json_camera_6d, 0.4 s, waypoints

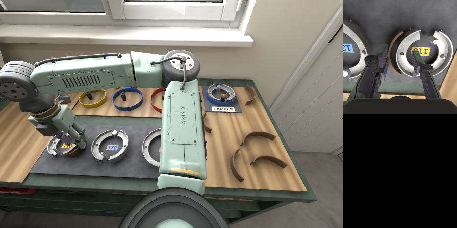R -331 92 509, 1 66 75, -100 0 1, 43. Base. Camera 491, 0 -67 -74
{"arm": {"position": [-0.331, 0.092, 0.509], "rotation": [-0.003, 0.747, -0.665, -1.000, 0.003, 0.008], "gripper": 0.043}, "base": [0.000, 0.000, 0.000]}

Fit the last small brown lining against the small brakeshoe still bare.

{"arm": {"position": [-0.342, 0.091, 0.508], "rotation": [-0.004, 0.747, -0.664, -1.000, 0.001, 0.007], "gripper": 0.043}, "base": [0.000, 0.000, 0.000]}
